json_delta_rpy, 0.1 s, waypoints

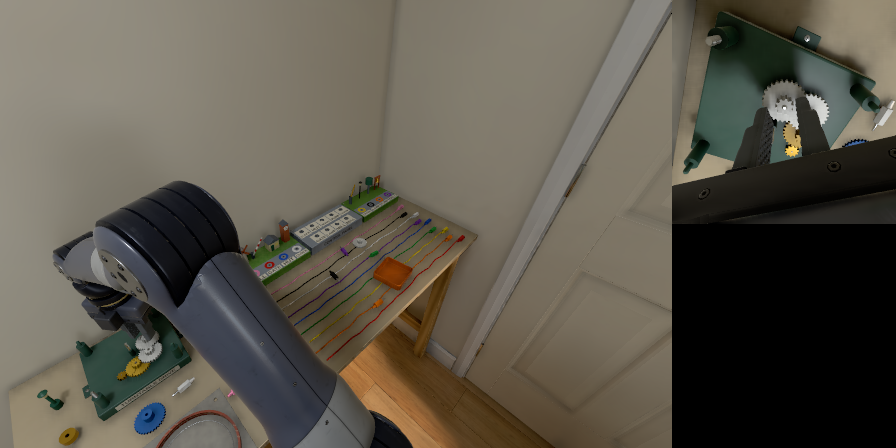R 548 170 852, 0 0 -100, -74 -67 0, 25. Base. Camera 6 97 1428, 59 -52 -62, -66 -75 0

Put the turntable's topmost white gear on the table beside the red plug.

{"arm": {"position": {"x": -0.2, "y": -0.1, "z": -13.6}, "rotation": {"roll": 0.3, "pitch": 0.1, "yaw": 0.4}}, "base": {"forward": 0.2, "left": -0.3, "turn_left": 0.0}}
